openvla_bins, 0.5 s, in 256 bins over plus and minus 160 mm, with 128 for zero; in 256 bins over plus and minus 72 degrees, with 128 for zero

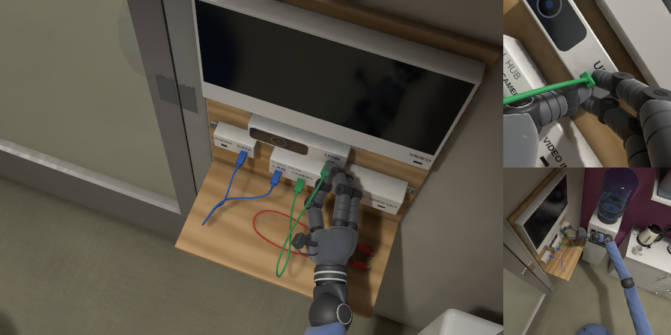R 152 17 1243, 5 -94 35, 60 -25 -76, 0, tips 0 -7 174, 15 14 178, -15 2 174. Base. Camera 1398, 1 -43 -90

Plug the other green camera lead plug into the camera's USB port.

130 124 130 128 128 128 0 128 128 128 128 128 128 128 128 128 128 128 128
